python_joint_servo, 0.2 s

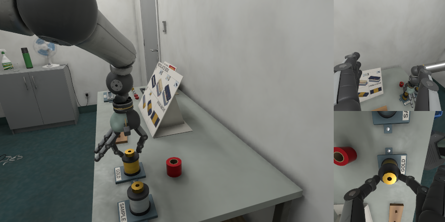R joints 73 60 -97 103 -70 -13 -21, 460 -341 92, 1 0 -100, -88 47 0, 41, tips 0 -30 145, 23 102 130, 0 28 147, -23 103 129. L joints 88 48 -62 134 -39 -25 -155, 516 -42 613, 59 -79 -15, -80 -60 2, 126, tips 0 76 145, 23 -74 147, 0 -74 147, -23 -74 147. Torso joints 850. Base. Camera 131 -853 476, 65 65 -39, 69 -72 -5
right.servo_j([1.270, 1.047, -1.693, 1.792, -1.217, -0.231, -0.372])
right.gripper.move(0.041)
right.move_thumb(0.000, -0.030, 0.145)
right.move_index(0.023, 0.102, 0.130)
right.move_middle(0.000, 0.028, 0.147)
right.move_ring(-0.023, 0.103, 0.129)
left.servo_j([1.532, 0.840, -1.080, 2.347, -0.684, -0.438, -2.708])
left.gripper.move(0.126)
left.move_thumb(0.000, 0.076, 0.145)
left.move_index(0.023, -0.074, 0.147)
left.move_middle(0.000, -0.074, 0.147)
left.move_ring(-0.023, -0.074, 0.147)
torso.move(0.850)
base.move(0.000, 0.000, 0.000)

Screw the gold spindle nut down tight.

right.servo_j([1.340, 1.044, -1.785, 1.797, -1.182, -0.202, -0.839])
left.servo_j([1.536, 0.839, -1.078, 2.346, -0.687, -0.436, -2.704])
torso.move(0.849)
